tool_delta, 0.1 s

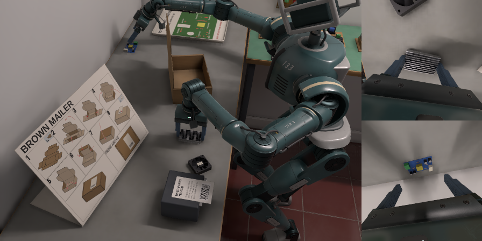R -214 867 1513, -57 82 7, -13 0 -99, 110. L 45 929 913, -1 100 0, -98 -1 20, 79. Base. Camera 946, 1 69 73, 100 -1 0

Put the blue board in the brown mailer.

R507499514500500500496 L500500484500500500494 B500500500
